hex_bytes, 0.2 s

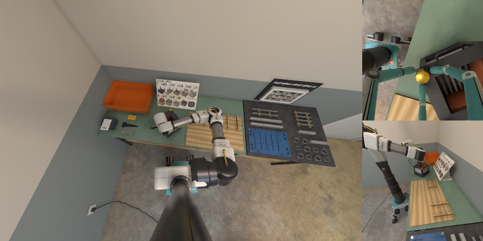R -138 1020 314, 0 100 0, 29 0 96, 37, tips 0 -25 199, 21 13 200, -21 12 199. Base. Camera 1975, 0 92 39, 100 0 0

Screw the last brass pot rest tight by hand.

8017FC80280380A240CA5800800800800800800800800800800800800
